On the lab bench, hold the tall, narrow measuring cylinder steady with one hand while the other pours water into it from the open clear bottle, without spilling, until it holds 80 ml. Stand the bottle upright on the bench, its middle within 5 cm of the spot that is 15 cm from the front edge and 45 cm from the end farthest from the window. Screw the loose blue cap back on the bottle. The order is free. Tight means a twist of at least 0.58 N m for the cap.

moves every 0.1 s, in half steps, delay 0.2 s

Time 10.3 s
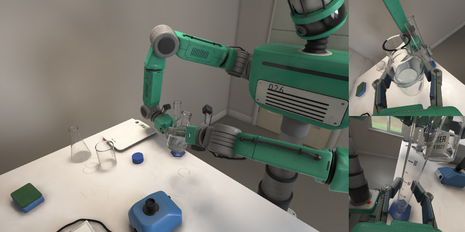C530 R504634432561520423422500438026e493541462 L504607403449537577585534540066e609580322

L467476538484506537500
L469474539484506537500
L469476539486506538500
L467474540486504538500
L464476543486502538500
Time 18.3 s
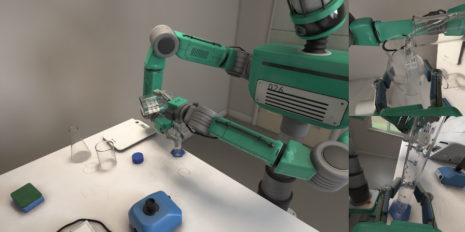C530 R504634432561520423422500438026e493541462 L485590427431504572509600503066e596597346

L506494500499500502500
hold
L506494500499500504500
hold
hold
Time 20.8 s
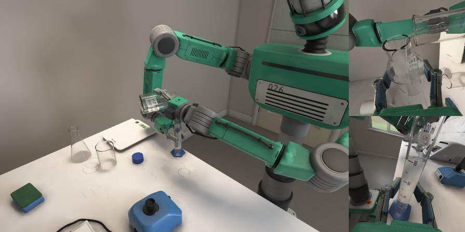C530 R504634432561520423422500438026e493541462 L485589427431502572504600502066e597598347

L504500499502500494500
L504504499504500487500
L504506499508500480500
L504506499510500474500e492480504
L504504499510500474500
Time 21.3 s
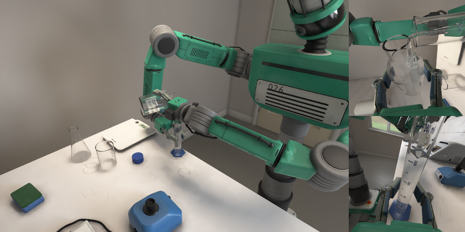C530 R504634432561520423422500438026e493541462 L485591427431506573514599505066e596595346

L506502500505500483500
hold
hold
hold
hold
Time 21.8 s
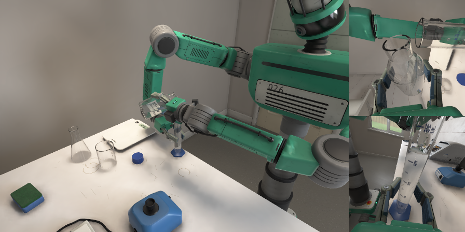C530 R504634432561520423422500438026e493541462 L485592427433511573527596510066e596591345

hold
hold
hold
hold
R504496499500500500540
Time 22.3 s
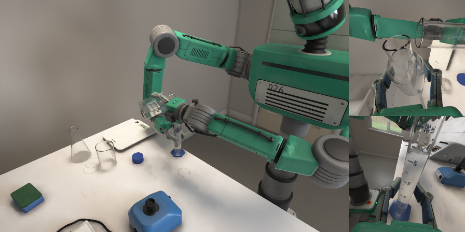C530 R504634432561520423422500438026e493541462 L485592427433511573526596510066e596591345

R504496499500500500540
R504496499499500502540
R504496499499500502540
R502496501500500500540
R502496501502500501524
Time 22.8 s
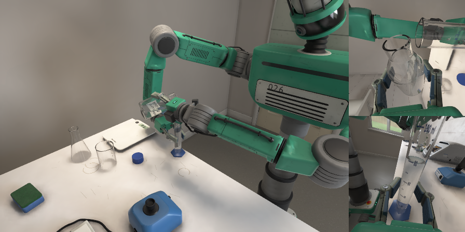C530 R504634432561520423422499438039e493541462 L485592427433511573526596510066e596591345

hold
R504496499500500500500
hold
R498494506 L503494497500500500500
R491488514 L502492492501500496500
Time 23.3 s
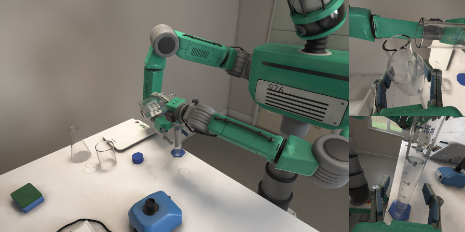C530 R504634432561520423422500438075e493541462 L485592427433511573526596510066e596591345

R482482526503500503500 L500490481505500489500
R473476534506500506500 L495490467508500481500
R466470536513500512500e512472502 L496498457510498474500
R462468534519500519500e523460488 L501506454512494468500
R462466528514492536500 L507516458513492464500
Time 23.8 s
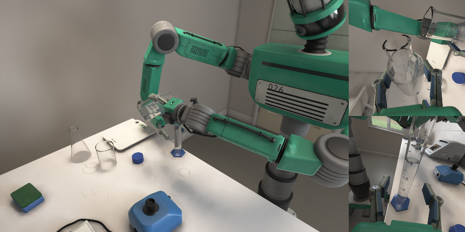C530 R499631437560524424422500438075e494538465 L483592422434515574536592514066e596590344

R462464522502482555500 L512520462515494465500
R464464516492470567500 L513526471514494467500
R464464514490462572500e535448494 L514528475514494467500
R463464505490456574500e539452489 L513528479515494465500
R465464500490450574500e541454490 L512530481515492465500
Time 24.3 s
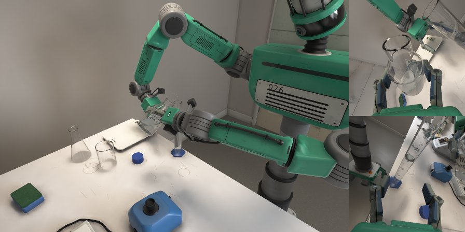C530 R487622444552555435443466425075e504520463 L485599412437527573564571529066e598584338

R466466494490442574500e539460489 L514532483516492467500
R466468489490436572500 L513530485516492467500
R468470482493430569500 L512532487516494467500
R469474478497426564500 L510530488515494471500
R470480474498422560500e529488473 L511532491515494473500
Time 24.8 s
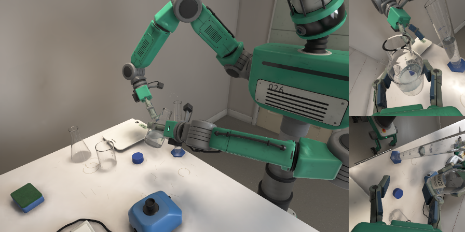C530 R478615443539578451510444418075e514510461 L487608408441535573579546541066e598584337

R471484470499420556500 L511530493515492473500
R473492465503416551500 L509530492515492473500
R473500465507414546500 L508530494514494475500
R477510466508412540500e504514466 L508534496513494477500
R479518466509410538500e501518463 L508534496513494479500
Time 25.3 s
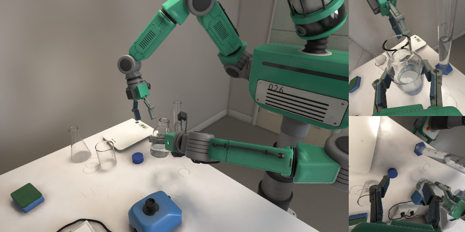C530 R469612435521594474584468455075e523504456 L488617405446539575584519551066e598586338

R483526467511408533500e495524463 L508532496511494485500
R486532471515408528500e490528465 L506534495507494490500
R487540475512406521500e481534473 L505538497504494495500
R488546477510404516500 L503540497501494498500
R491554481505408510500 L503544499
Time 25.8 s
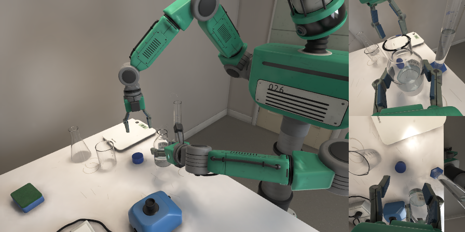C530 R464619426505600495594497533075e524508447 L489627404448540576583501556066e598591340

R493554483501416504500 L502544501499498502500
R495544490499436502500 L501536503
R497528495500462500500 L502522501
R503510497500482500500 L504508501500500500500
L506502500
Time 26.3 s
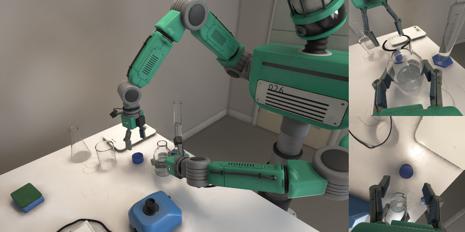C530 R460632422501600500549500587075e516516447 L488639404446539575581501558066e598598343

L506500500
hold
R502496501
hold
hold
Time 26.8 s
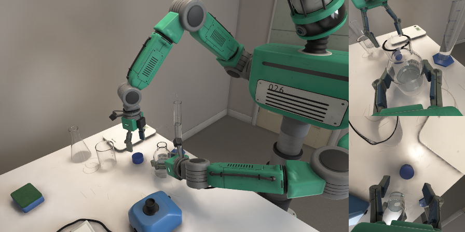C530 R461633422501600500545499589075e514517448 L488640404446539575581500558066e598600344

R502502501
R502512501
R499528502499500502500
R499544502e477536487
R501554503e476544484 Le498510512
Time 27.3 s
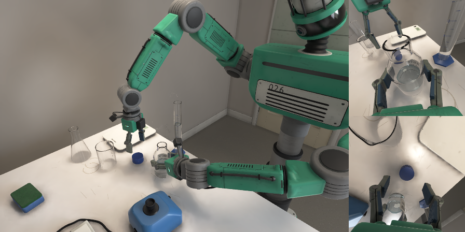C530 R460636422501600500545499589075e514518448 L488640404446539575581500558066e598600344

R501556503e473548485
R502548501e476544490
R502534501e481534492
R504518501499502502500
R504508499
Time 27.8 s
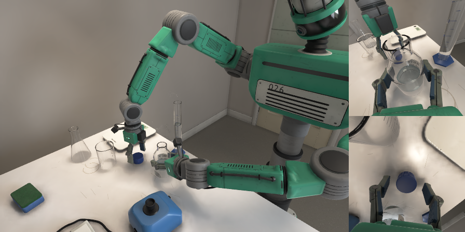C530 R460650422500600500545500589075e509527445 L488640404447540575581500558066e598600345

hold
hold
R502496501
hold
R502496501500500500460
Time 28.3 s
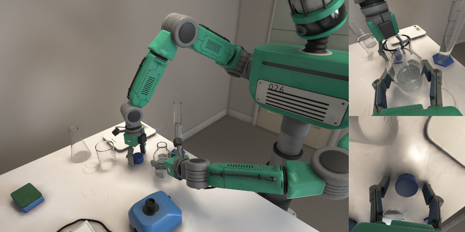C530 R460652422500600500546500589075e508529444 L488640404447539575581500558066e598600345

R502496501500500500460
R502496501500500500460
hold
R504496499500500500460
R504496499500500500460
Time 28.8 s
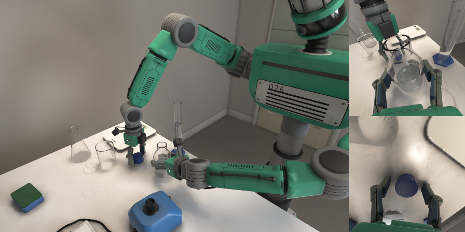C530 R460652422500600500546500589062e507529444 L488640404447539575581500558066e598600345

R504496499500500500490
R504488499500500500490
R506478500500500500490
R512458495
R519440491500498500500
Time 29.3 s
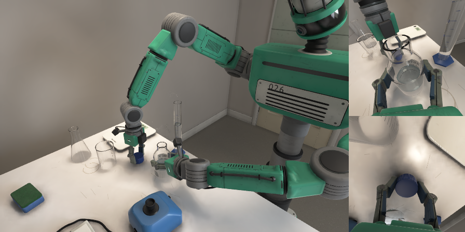C530 R460651422500600500546500589045e508529444 L488640404447540575581500558066e598600345

R526426485500488500500
R533424483500474500500
R535430481500466500500e531460509
R536438480501462498500e527468508
R533446481501460498500
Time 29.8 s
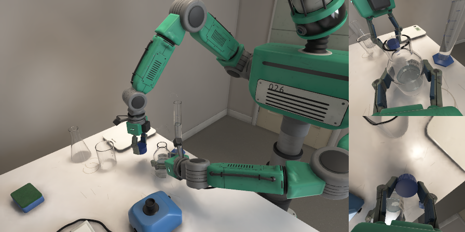C530 R466635419500600500535501594045e515518446 L488640404447539575581500558066e598600345

R531452480500460500500
R533456481500460500500
R536458480500460500500
R536458478500460500500
R539458476501462498500
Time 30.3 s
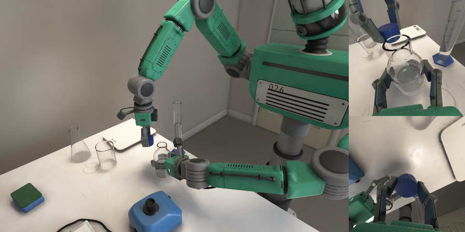C530 R474623414500600500500500600045e522508450 L488640404447539575581500558066e598600345

R541458475501462498500
R544460472500462500500e520484504
R542464471500466500500e513488504
R539470474500474500500e501494511
R526478483500482500500e492500512
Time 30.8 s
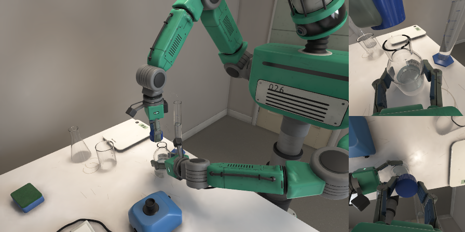C530 R485612406500600500463500593045e529501453 L488640404447539575581500558066e598600345

R516486490500490500500
R508492494
hold
hold
hold
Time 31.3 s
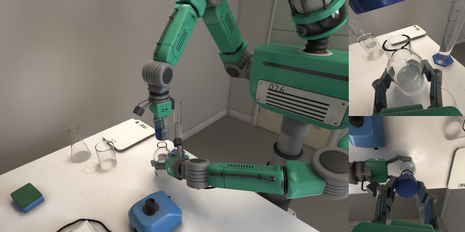C530 R488609404500600500455500589045e529500455 L488640404447539575581500558066e598600345

R502514501
R500530500
R500536500
R502528501
R504514501
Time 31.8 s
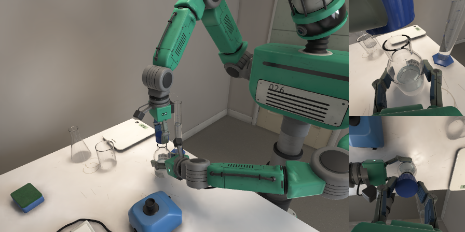C530 R488614403500600500455500589045e528502454 L488640404447540575581500558066e598600345

hold
R502498501
hold
hold
hold
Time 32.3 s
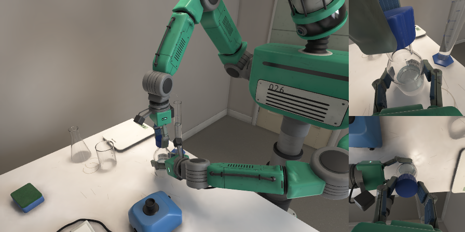C530 R488617404500600500455500589045e526504452 L488640404447540575581500558066e598600345

hold
hold
R504500499
R504506499
R503508499
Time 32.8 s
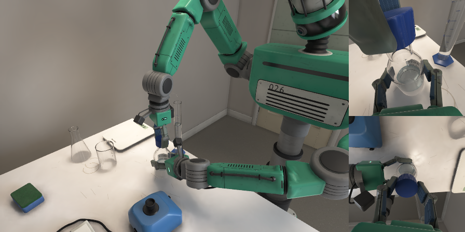C530 R488617404500600500455500589045e526504452 L488640404447540575581500558066e598600345

R502508501
R502496501 L504496499500500500500
hold
hold
hold
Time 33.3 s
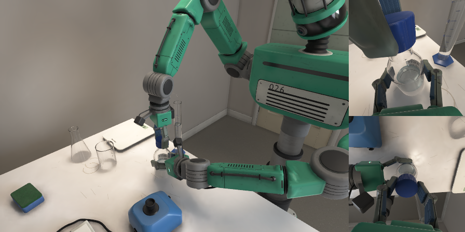C530 R488618403500600500455500589045e526504452 L488640404447540575581500558066e598600345

R504496499
hold
hold
R504498501
R504500501
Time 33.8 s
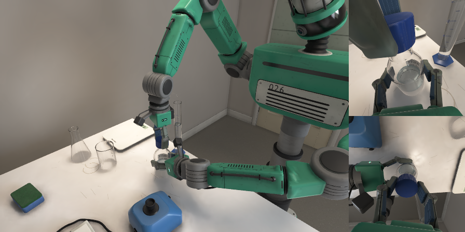C530 R488618403500600500455500589045e526504452 L488640404447540575581500558066e598600345

R504502501
R502504501
R504504499
R504504499
R504504499
